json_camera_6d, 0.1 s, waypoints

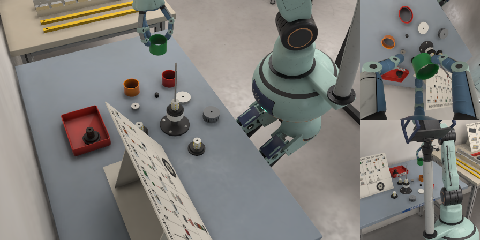R -77 -255 1145, 15 84 52, 51 38 -77, 63, tips 0 -46 147, 33 16 147, -33 16 146. Base. Camera 1712, 2 -67 -74
{"arm": {"position": [-0.077, -0.255, 1.145], "rotation": [0.846, -0.378, 0.376, 0.512, 0.383, -0.769], "gripper": 0.063, "thumb": [0.000, -0.046, 0.147], "index": [0.033, 0.016, 0.147], "middle": [-0.033, 0.016, 0.146]}, "base": [0.000, 0.000, 0.000]}

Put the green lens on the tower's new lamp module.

{"arm": {"position": [-0.060, -0.250, 1.096], "rotation": [0.845, -0.379, 0.376, 0.512, 0.376, -0.772], "gripper": 0.049, "thumb": [0.000, -0.046, 0.147], "index": [0.021, 0.014, 0.144], "middle": [-0.021, 0.015, 0.143]}, "base": [0.000, 0.000, 0.000]}
